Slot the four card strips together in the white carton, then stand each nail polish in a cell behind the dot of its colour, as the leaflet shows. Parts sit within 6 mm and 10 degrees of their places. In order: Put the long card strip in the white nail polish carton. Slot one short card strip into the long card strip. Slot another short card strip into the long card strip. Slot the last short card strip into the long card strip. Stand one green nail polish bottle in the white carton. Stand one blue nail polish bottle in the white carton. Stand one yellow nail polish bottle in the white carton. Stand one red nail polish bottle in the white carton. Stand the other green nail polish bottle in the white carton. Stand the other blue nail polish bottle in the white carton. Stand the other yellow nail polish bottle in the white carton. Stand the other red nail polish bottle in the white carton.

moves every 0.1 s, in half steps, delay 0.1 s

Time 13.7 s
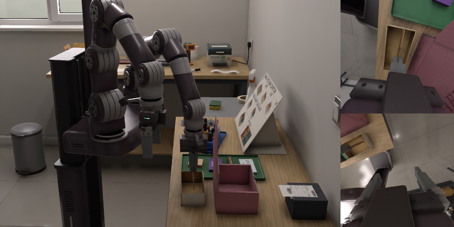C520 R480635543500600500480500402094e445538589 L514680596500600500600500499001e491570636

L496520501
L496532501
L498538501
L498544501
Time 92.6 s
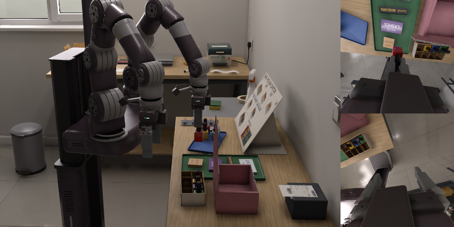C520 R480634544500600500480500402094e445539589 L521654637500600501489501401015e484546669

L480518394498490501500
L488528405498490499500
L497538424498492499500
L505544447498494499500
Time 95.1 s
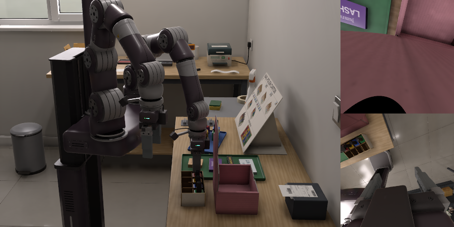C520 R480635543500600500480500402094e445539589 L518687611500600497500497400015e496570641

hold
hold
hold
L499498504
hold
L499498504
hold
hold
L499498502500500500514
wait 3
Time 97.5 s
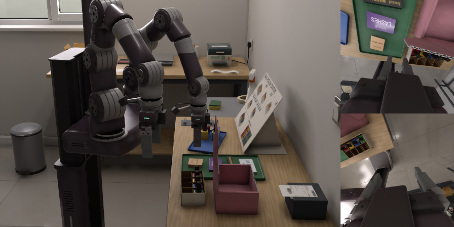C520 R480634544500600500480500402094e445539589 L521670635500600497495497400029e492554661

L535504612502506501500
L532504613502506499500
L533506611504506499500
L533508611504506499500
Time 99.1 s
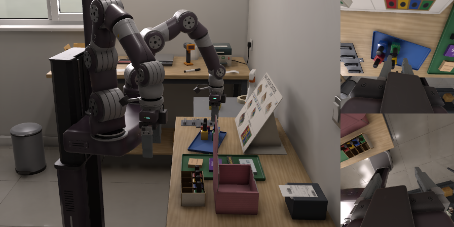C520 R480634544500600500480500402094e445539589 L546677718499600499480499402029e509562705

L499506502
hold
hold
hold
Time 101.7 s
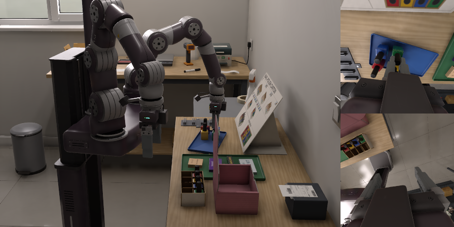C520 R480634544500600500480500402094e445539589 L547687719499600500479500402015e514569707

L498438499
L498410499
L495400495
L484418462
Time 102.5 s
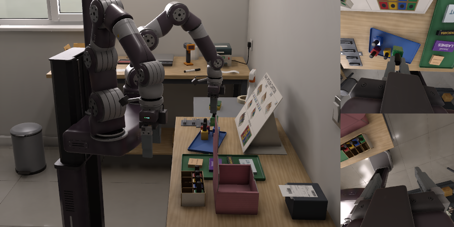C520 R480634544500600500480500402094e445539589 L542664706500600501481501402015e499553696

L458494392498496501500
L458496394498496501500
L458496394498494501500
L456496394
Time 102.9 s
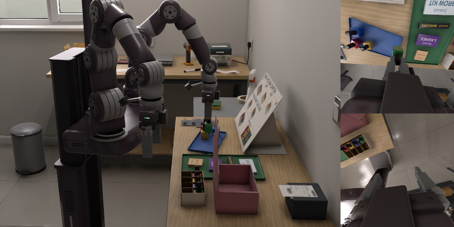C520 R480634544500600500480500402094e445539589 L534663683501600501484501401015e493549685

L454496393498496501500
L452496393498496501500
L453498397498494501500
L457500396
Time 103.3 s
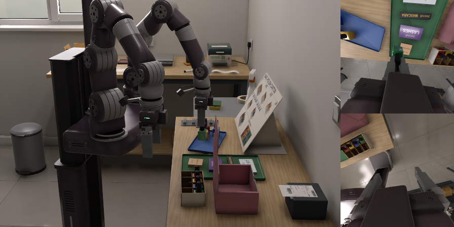C520 R480634544500600500480500402094e445539589 L525662661500600501487501401015e488548676

L464502392498496501500
L472502388498494499500
L479500386
L481500386496496501500
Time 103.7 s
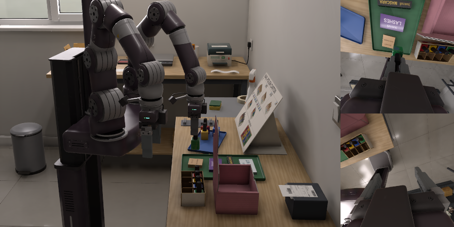C520 R480634544500600500480500402094e445539589 L517663638500600502491502400015e486550665

L481502386496494501500
L481502386
L481502386498496499500
L480502388498496499500
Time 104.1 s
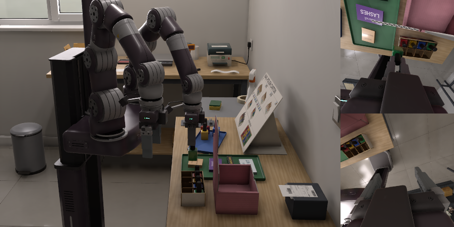C520 R480635543500600500480500402094e445539589 L514663614500600501494501400015e486554652

L479502390498494501500
L481504399
L484506412498496499500
L487506436
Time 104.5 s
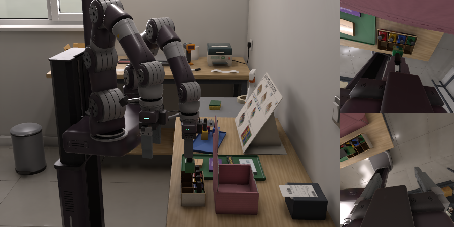C520 R480635543500600500480500402094e445539589 L510664591500600501497501400015e485562639

L490508455
L495518476
L496530491
L498530499
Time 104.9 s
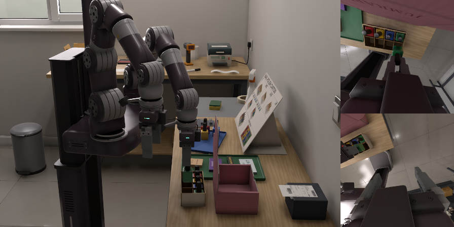C520 R480635543500600500480500402094e445539589 L508666581500600501498501400015e485568632

L499524502
L499514502
L499506502
hold
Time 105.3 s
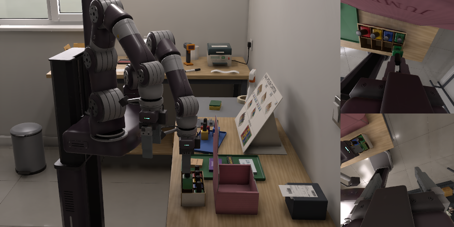C520 R480635543500600500480500402094e445539589 L508672580500600500498500400015e485571630

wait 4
L499498504
hold
L499498504
hold
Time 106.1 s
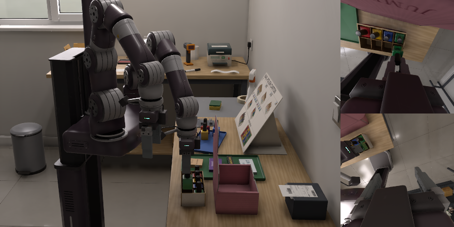C520 R480635543500600500480500402094e445539589 L508672580500600500498500400015e485571630

hold
L501508504
L500518506
L501530504498500499500
L499538502498498501500
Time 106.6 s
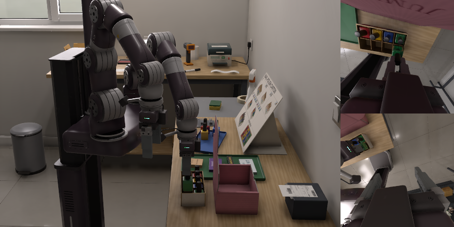C520 R480635543500600500480500402094e445539589 L508676581500600500498500400015e486573629

L499546502496498501500
L499546502494498500500
L498538501
L498526501
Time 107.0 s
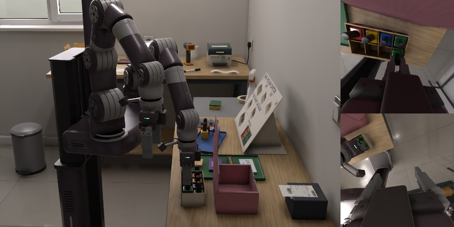C520 R480635543500600500480500402094e445539589 L508685581499600498500498400015e488577627

L498512501
hold
hold
L499500502499500502514
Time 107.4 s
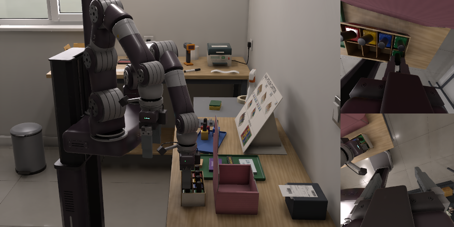C520 R480635543500600500480500402094e445539589 L508687581500600497500497400015e488580626

hold
L499500502500500500500
hold
L497484503
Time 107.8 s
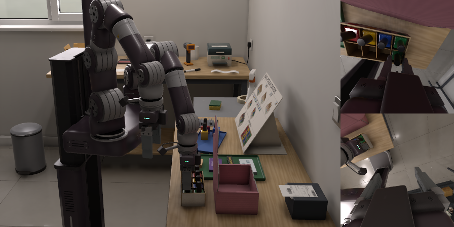C520 R480635543500600500480500402094e445539589 L508688581499600497500497400029e488580626

L499458504
L503450526500502500500
L510464565500504500500
L516480598500506500500
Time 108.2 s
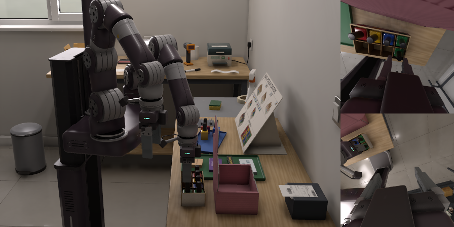C520 R480635543500600500480500402094e445539589 L508680584499600497499497400029e487575629

L518488611502508501500
L518492611502508501500
L518494611502508501500
L518496611502508501500
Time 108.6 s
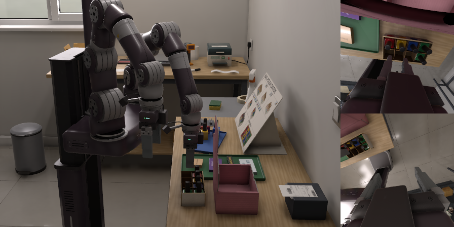C520 R480635544500600500480500402094e445539589 L512678606499600497493497400029e490565641

L517496613502508499500
L516496611502508499500
Re500502500 L514496612502508501500e518476553
L514496612502506501500
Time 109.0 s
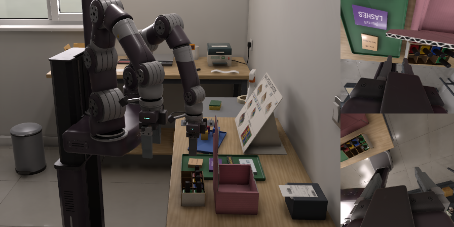C520 R480635543500600500480500402094e445539589 L516677629499600497487497401029e493560653

L516498613502506499500
L518498611502508499500
L523496609502508499500
L530496606502508501500
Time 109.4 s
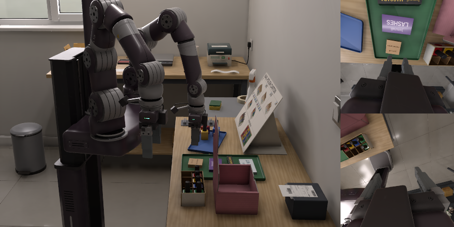C520 R480635544500600500480500402094e445539589 L520677652499600497482497402029e496556666

L539498605502508501500
L542498601502508499500
L541498603504508499500
L541498605504508499500
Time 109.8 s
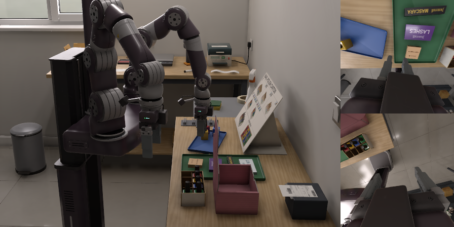C520 R480635544500600500480500402094e445539589 L529676677499600498476497403029e501555682

L539500605502508499500
L539500605502506499500
L536500606502506499500
L536500606502508499500
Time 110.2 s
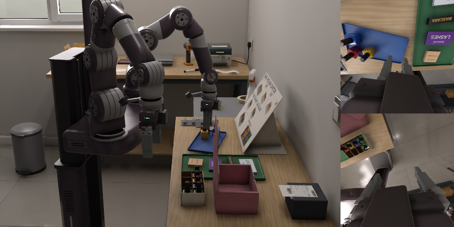C520 R480634544500600500480500402094e445539589 L537676696499600498472498404029e504557692

L536500606502508499500
L535502604504508499500
L532502599504508499500
L528504585502506499500
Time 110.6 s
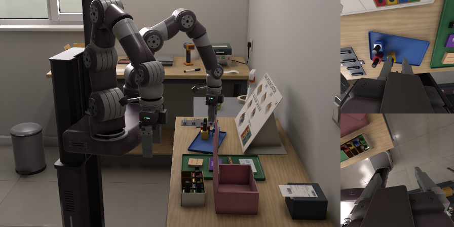C520 R480634544500600500480500402094e445539589 L545677720499600499465498406029e508562706

L522504569502504499500
L513506548
L507506527
L503508511
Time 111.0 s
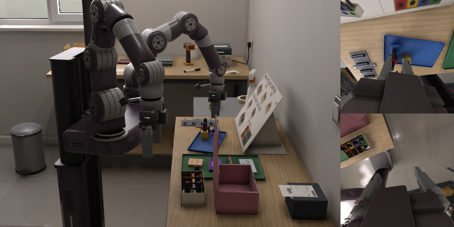C520 R480634544500600500480500402094e445539589 L548678730499600499464499407029e510565712

L501506502
L500504500
hold
hold
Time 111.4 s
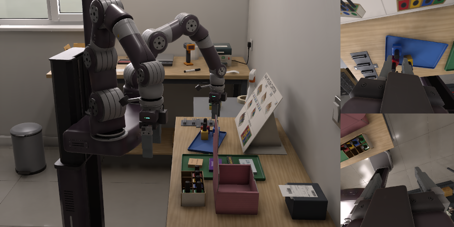C520 R480634544500600500480500402094e445539589 L548679731500600500464500407029e511566713

hold
hold
hold
L497498497
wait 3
L500506500500490500500
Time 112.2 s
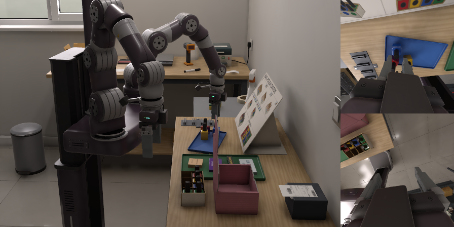C520 R480634544500600500480500402094e445539589 L548679731500600500464500407029e511566713

L500516500500482500500
L500526500500480500500
L502530501501482498500
L500528500
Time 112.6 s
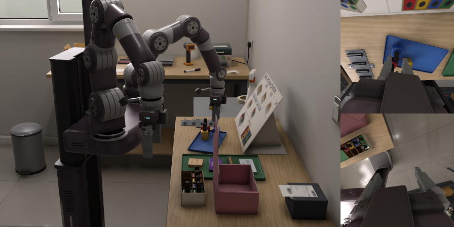C520 R480634544500600500480500402094e445539589 L549684731499600500475500403029e512569713

L498518499500496500500
L496508499
L498502499
hold
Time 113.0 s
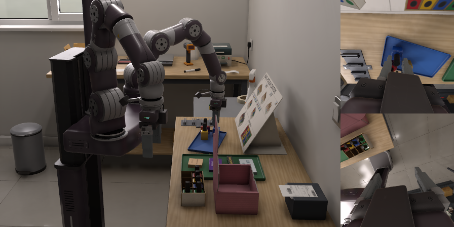C520 R480634544500600500480500402094e445539589 L549687731499600500478499402029e514572714

L498498499500500500470
hold
hold
hold
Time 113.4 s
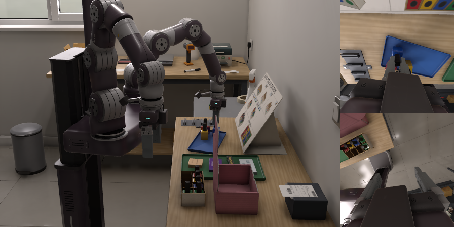C520 R480634544500600500480500402094e445539589 L549688731499600500478499402016e514572714

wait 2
L498468499
L498436499
L498408499
L496398493
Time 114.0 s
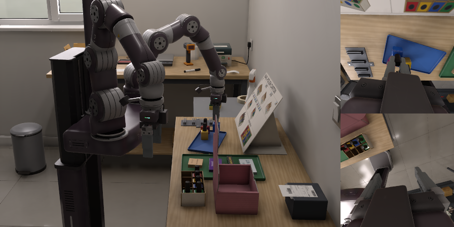C520 R480634544500600500480500402094e445539589 L549679731500600500478500402016e512568713

L486418461500498500500
L476448424
L467472399500496500500
L465484390499496502500
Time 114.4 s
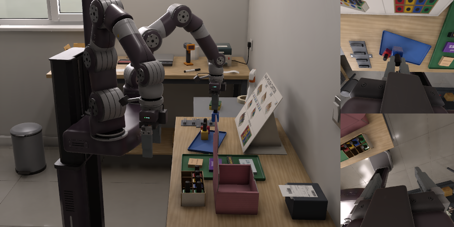C520 R480634544500600500480499402094e445539589 L545664721500600500479501402016e503556705

L463488390498496501500
L462488391498494501500
L462488391
L461488391498496499500
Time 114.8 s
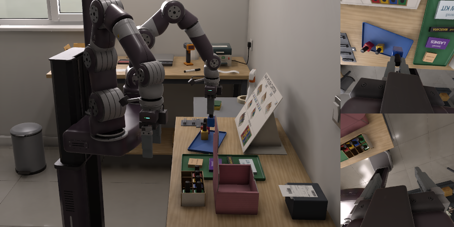C520 R480634544500600500480500402094e445539589 L538662697500600501483501401016e496550693

L461488391498494499500
L458488392
L456486394498496501500
L455486396498494501500
